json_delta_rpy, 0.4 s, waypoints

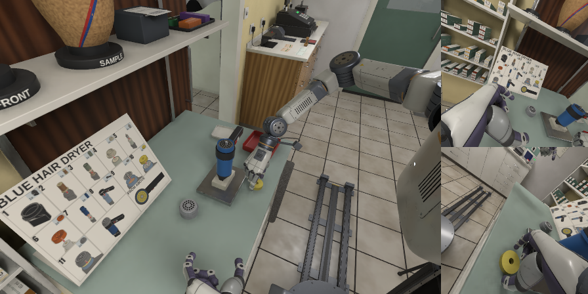R 482 -144 23, 0 0 -100, 17 99 0, 41, tips 15 8 124, 15 85 126, 6 44 74, -10 40 66, -21 39 59. L 449 277 233, 30 -81 -50, -94 -35 0, 52, tips 15 -1 124, 15 -92 125, 6 -43 75, -10 -40 66, -22 -39 59. Base. Camera 364 458 688, 32 -70 -64, -90 -44 3

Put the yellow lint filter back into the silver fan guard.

{"right": {"position": {"x": 0.3, "y": -0.3, "z": -5.3}, "rotation": {"roll": 0.0, "pitch": -0.2, "yaw": -0.5}, "grip": 0.33, "thumb": {"thumb_x": 0.0, "thumb_y": 11.0, "thumb_z": 0.0}, "index": {"index_x": 0.0, "index_y": -11.0, "index_z": 0.0}, "middle": {"middle_x": 0.0, "middle_y": 0.0, "middle_z": -0.2}, "ring": {"ring_x": -0.1, "ring_y": 0.6, "ring_z": -0.8}, "little": {"little_x": 0.7, "little_y": 0.0, "little_z": -0.4}}, "left": {"position": {"x": -0.2, "y": 0.0, "z": 0.1}, "thumb": {"thumb_x": -0.1, "thumb_y": 0.0, "thumb_z": 0.0}, "middle": {"middle_x": -0.8, "middle_y": 0.0, "middle_z": -0.7}, "ring": {"ring_x": 0.0, "ring_y": -0.8, "ring_z": -0.7}, "little": {"little_x": 0.2, "little_y": 0.0, "little_z": 0.0}}, "base": {"forward": 0.0, "left": -0.7, "turn_left": 0.0}}
